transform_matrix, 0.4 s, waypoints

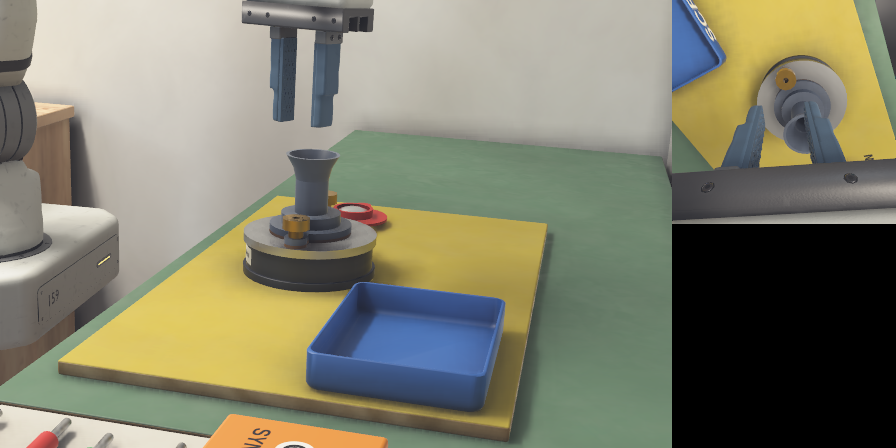R 512 -242 179, 0 -2 -100, -90 43 -1, 32. Camera 694 -1129 325, -16 95 -27, 98 18 4
matrix: -0.431 -0.903 -0.004 0.512 -0.902 0.431 -0.024 -0.242 0.024 -0.007 -1.000 0.179; gripper: 0.032

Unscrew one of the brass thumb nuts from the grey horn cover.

matrix: -0.442 -0.897 0.003 0.510 -0.897 0.442 0.004 -0.243 -0.005 -0.001 -1.000 0.085
